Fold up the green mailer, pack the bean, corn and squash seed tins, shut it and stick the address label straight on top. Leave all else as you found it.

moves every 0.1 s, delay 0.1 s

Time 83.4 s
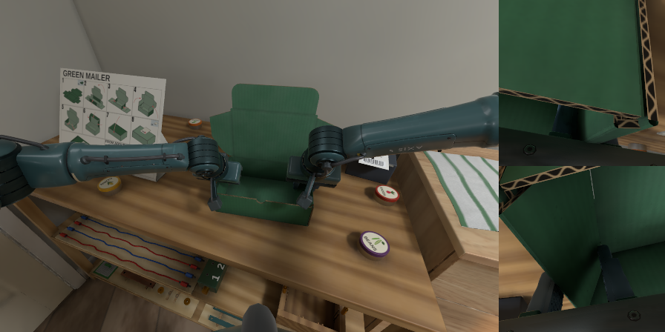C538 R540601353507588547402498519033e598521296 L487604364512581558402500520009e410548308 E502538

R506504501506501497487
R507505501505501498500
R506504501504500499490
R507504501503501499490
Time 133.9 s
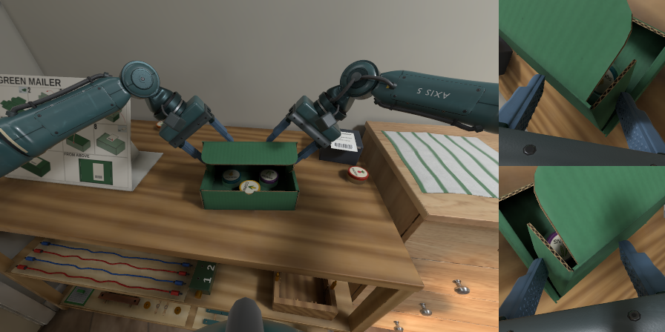C539 R523576356442581511421441515075e607532296 L484575357559580510421560486076e400548299 E499539

R503510499499506496500 L497510500499495504500
R506518497498510492526 L494518500498492509520e500495500
R508520493496510485500e500494499 L491519495496491515500e505487504
R509518489493508479512e481478508 L491516490494492521510
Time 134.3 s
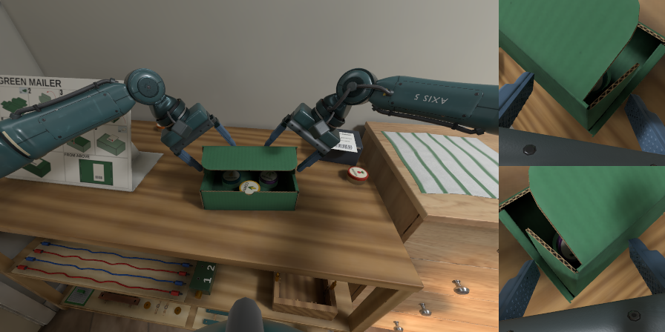C539 R525581355451586515418449525099e607531295 L482581356549586513417551477101e400548299 E499539

R508515488491507476500 L492514488492493524500
R505511488491508475500 L493508491491492522500
R502504488490516480500 L492492507492487511500
R499498488491524484500 L492477524493480499460
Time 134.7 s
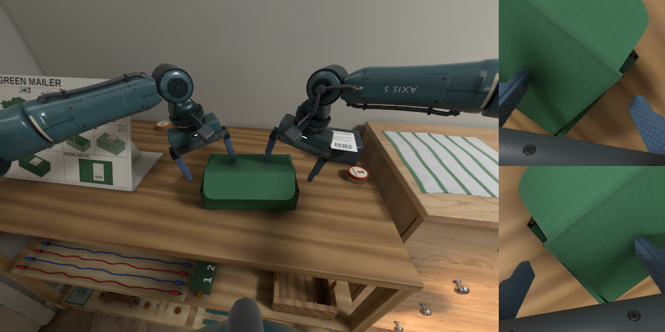C539 R527586350484598507410483541106e596521300 L479585353519598506410520462106e408540303 E499539

R496495487492528487500 L498479536493474494460
R493497487492529491500 L508490542492471493460
R491498488494531496500e483490502 L515500544492470492460e538498514
R489499489496532498500e488491500 L520507542493470492460
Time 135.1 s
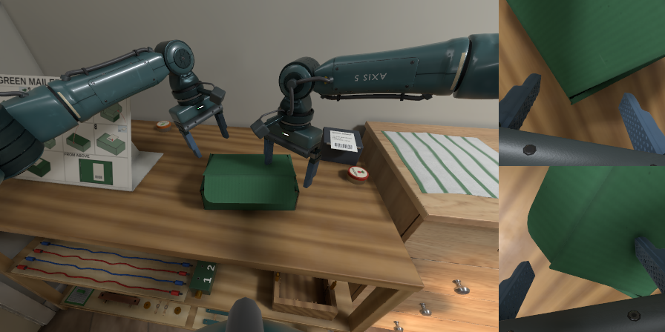C539 R525584344502600498435502576106e586515303 L479578369525597503434519427079e418537308 E499539

R488499490499532500500e491492499 L527512536493469492460
R487499492501532501497e493491498 L535516529493469492460
R486498495502532501500e491490498 L540518522493469492460
R487497498502529501500 L539518515494472493460
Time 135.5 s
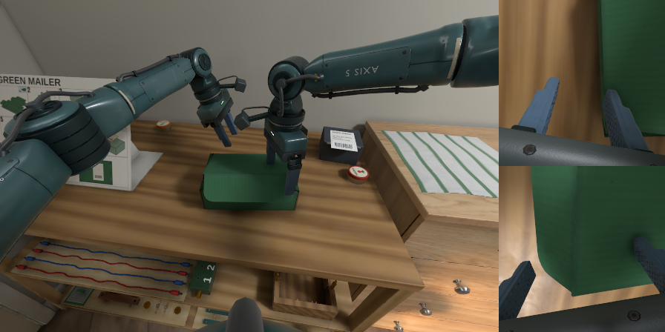C539 R520583341501600498480502598103e581510302 L492583383534594506477514404043e439538312 E499539

R491498499502518501500 L525512508497483495462
L509505503500494498500
hold
R500500500 L500500501500500500500
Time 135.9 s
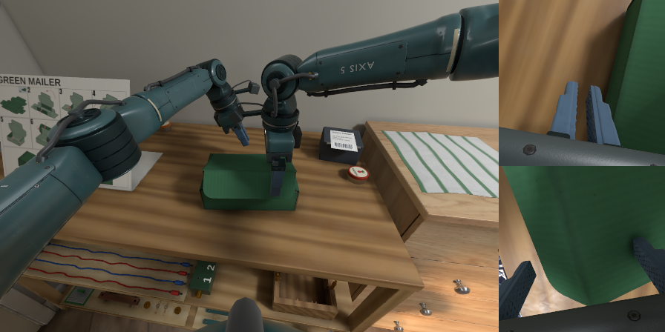C539 R517582340500600501502499600103e579507301 L501587386538592509499511401007e450541312 E499539

hold
hold
hold
hold
R500491505495500500496 L513512495
